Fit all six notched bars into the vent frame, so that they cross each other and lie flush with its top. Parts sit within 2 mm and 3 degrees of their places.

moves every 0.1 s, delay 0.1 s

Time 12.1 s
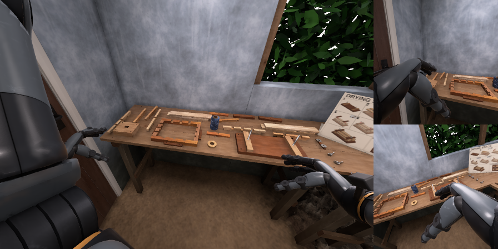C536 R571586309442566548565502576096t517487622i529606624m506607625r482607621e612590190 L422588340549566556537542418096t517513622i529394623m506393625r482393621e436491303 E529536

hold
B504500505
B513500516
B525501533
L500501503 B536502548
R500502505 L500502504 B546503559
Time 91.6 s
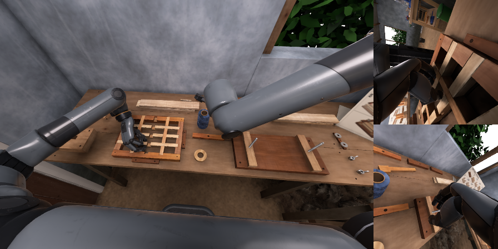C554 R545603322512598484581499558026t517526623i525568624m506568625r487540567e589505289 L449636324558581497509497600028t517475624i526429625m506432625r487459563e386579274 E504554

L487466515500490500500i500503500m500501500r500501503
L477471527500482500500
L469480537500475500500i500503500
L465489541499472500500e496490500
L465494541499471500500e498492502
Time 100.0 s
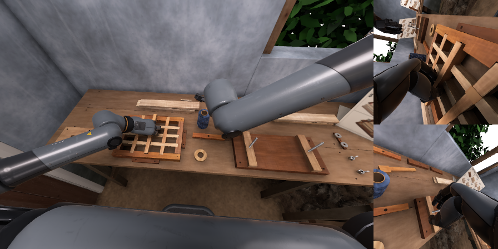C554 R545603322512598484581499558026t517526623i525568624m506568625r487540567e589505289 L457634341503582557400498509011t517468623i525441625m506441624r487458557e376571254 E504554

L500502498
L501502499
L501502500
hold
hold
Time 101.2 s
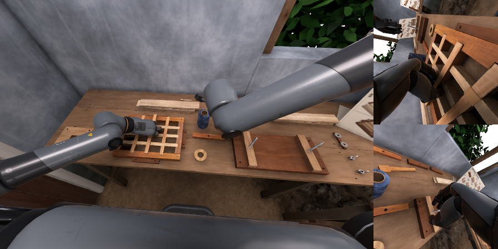C554 R545603322512598484581499558026t517526623i525568625m506568625r487540567e589505289 L458635341503582557400498509014t517471624i525440625m506440624r487458557e376572254 E504554

Lt500506499i501491500m500491500r500501504
L500500499500499500500t500505500i501490500m500491501r500502506
L500495499500500499500t500502500i501490500m500492500r500502506
L501489499500500498500m500495500r500500505
L502485500500500496500i500498500m500501500r500500504
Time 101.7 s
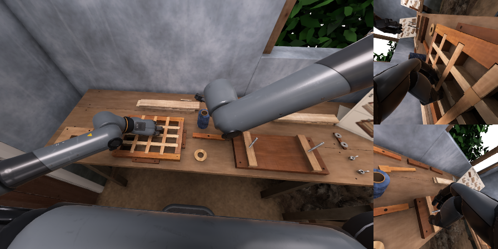C554 R545603322512598484581499558026t517526623i525568624m506568625r487540567e589505289 L457634341504582557400499509030t517475624i526429624m506429624r487460563e375570254 E504554

L505487500499500493500i500503500
L508492500499500491500m500503500
L510498499499500491500i500503500r500500501
L508504499499500493500
L504507500500500495500
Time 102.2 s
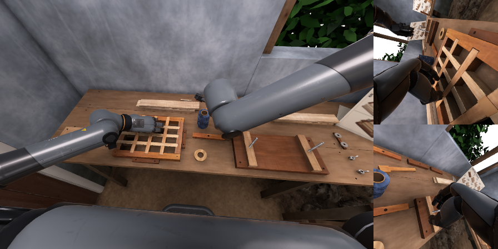C554 R545603322512598484581499558026t517526623i525568624m506568625r487540567e589505289 L462629341515582556401512508027t517475624i525431624m506431624r487460566e375568254 E504554

L501508500
L500507500
L500504500500501500500
L500504500
Lt502500500
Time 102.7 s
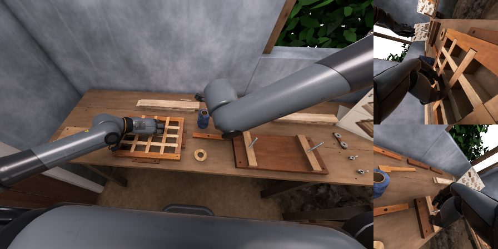C554 R545603323512598484581499558026t517526623i525568624m506568625r487540567e589505290 L462632341518581556402516509026t515474623i525432624m506432624r487460567e375570254 E504554

hold
hold
L500494500t503500501
L499483501t504500501
L497468503t501500500
L494459504
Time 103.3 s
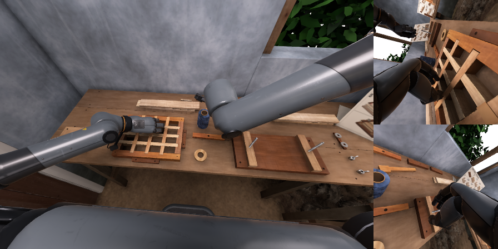C554 R545603322512598484581499558026t517526623i525568624m506568625r487540567e589505289 L462627341518581556402516509026t518474624i525432624m506432624r487460567e374564254 E504554

L487456508t499500500
L478456514e496471496
L467468517t499500500e498487492
L456481515e498499486
L451492501e498507475
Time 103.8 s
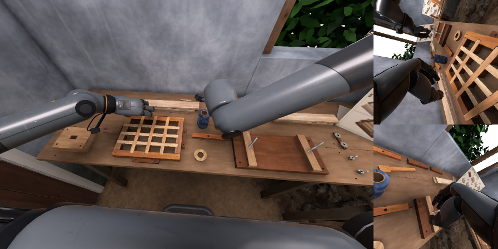C554 R545603322512598484581500558026t517526623i525568625m506568625r487540567e588505289 L450607347518581556402515509026t517474624i525432624m506432624r487460567e372553251 E504554

L452499486
L460501477499499500500
L470501475
L480502480
L488502487
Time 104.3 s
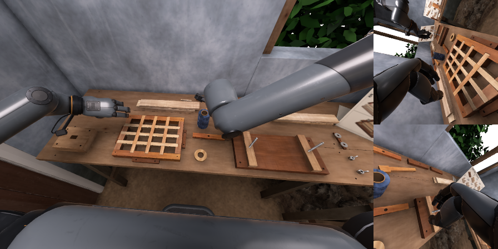C554 R545603323512598484581499558026t517526623i525568624m506568625r487540567e589505289 L431605340519581556402516509026t517474624i525432624m506432624r487460567e372558235 E504554

L493502493
L496501497
hold
L500501499
hold
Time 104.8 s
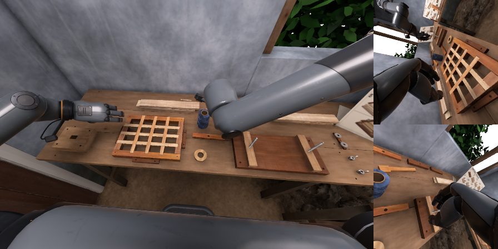C554 R545603322512598484581499558026t517526623i525568625m506568625r487540567e589505289 L427605336518581556402516509026t517474624i525432624m506432624r487460567e373560230 E504554

hold
hold
hold
hold
hold
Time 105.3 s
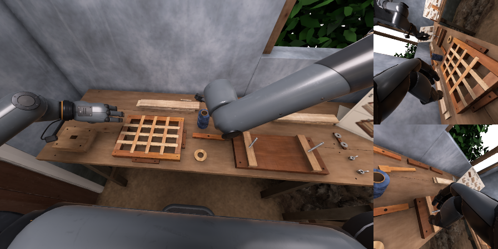C554 R545603322512598484581499558026t517526623i525568624m506568625r487540567e589505289 L427606336518581556402516509026t517474624i525432624m506432624r487460567e373560230 E504554

hold
hold
hold
hold
hold
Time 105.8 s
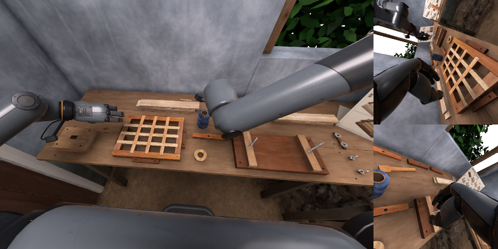C554 R545603322512598484581499558026t517526623i525568624m506568625r487540567e589505289 L427606336518581556402516509026t517474624i525432624m506432624r487460567e373560230 E504554

done
